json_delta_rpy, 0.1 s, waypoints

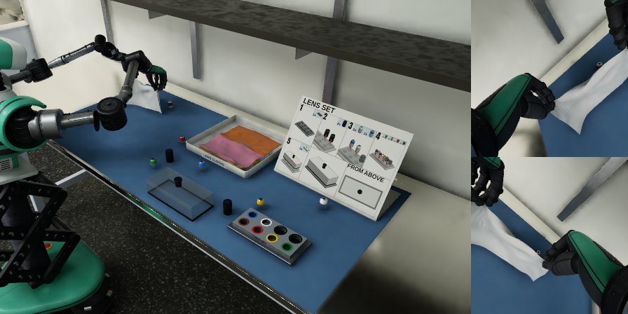R 669 -166 140, 10 6 -99, 98 18 11, 0, tips 16 39 125, 20 52 126, 4 51 126, -13 47 122, -28 49 109. L 675 26 138, 9 -4 -99, -98 16 -10, 0, tips 16 -45 122, 21 -59 125, 4 -59 125, -12 -53 122, -27 -55 109. Base. Camera -373 -1602 906, 62 56 -55, 67 -74 0

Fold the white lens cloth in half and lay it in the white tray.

{"right": {"position": {"x": 0.4, "y": 6.5, "z": 17.1}, "rotation": {"roll": 0.0, "pitch": -0.3, "yaw": 0.0}, "thumb": {"thumb_x": 1.1, "thumb_y": 21.7, "thumb_z": -8.6}, "index": {"index_x": -0.7, "index_y": -11.9, "index_z": -4.8}, "middle": {"middle_x": 0.4, "middle_y": -6.3, "middle_z": -3.7}, "ring": {"ring_x": 0.0, "ring_y": -0.1, "ring_z": 0.0}, "little": {"little_x": 0.1, "little_y": 0.0, "little_z": 0.0}}, "left": {"position": {"x": 0.4, "y": 6.6, "z": 17.0}, "thumb": {"thumb_x": 0.7, "thumb_y": -10.5, "thumb_z": -4.2}, "index": {"index_x": -0.3, "index_y": 8.4, "index_z": -2.9}, "middle": {"middle_x": 0.3, "middle_y": 5.0, "middle_z": -2.1}, "ring": {"ring_x": 0.0, "ring_y": -1.5, "ring_z": 0.0}, "little": {"little_x": 0.1, "little_y": 0.0, "little_z": 0.0}}, "base": {"forward": 0.6, "left": -0.5, "turn_left": 0.0}}
